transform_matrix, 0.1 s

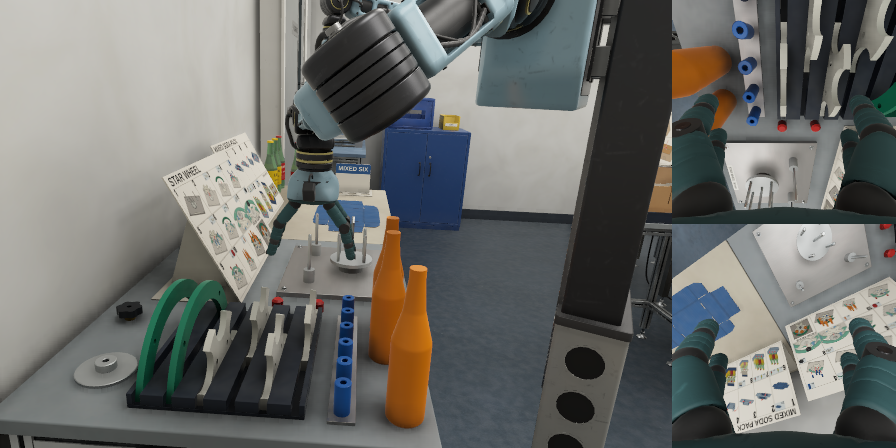R 543 -173 398, 0 0 -100, 0 100 0, 112, tips 19 -66 131, 19 66 131, -19 66 131, -19 -66 131. L 323 250 163, 0 0 -100, 89 45 0, 112, tips 19 66 131, 19 -66 131, -19 -66 131, -19 66 131. Base. Camera -78 879 426, 47 -83 -29, -86 -50 4
right matrix: -1.000 0.001 -0.001 0.543 0.001 1.000 -0.001 -0.173 0.001 -0.001 -1.000 0.398; gripper: 0.112; thumb: 0.019 -0.066 0.131; index: 0.019 0.066 0.131; middle: -0.019 0.066 0.131; ring: -0.019 -0.066 0.131
left matrix: -0.454 0.891 0.002 0.323 0.891 0.454 -0.002 0.250 -0.003 0.001 -1.000 0.163; gripper: 0.112; thumb: 0.019 0.066 0.131; index: 0.019 -0.066 0.131; middle: -0.019 -0.066 0.131; ring: -0.019 0.066 0.131
base: 0.000 0.000 0.000

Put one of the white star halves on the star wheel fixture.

right matrix: -1.000 0.000 0.001 0.543 0.000 1.000 0.000 -0.172 -0.001 0.000 -1.000 0.368
left matrix: -0.454 0.891 0.003 0.322 0.891 0.454 -0.002 0.249 -0.003 0.001 -1.000 0.133
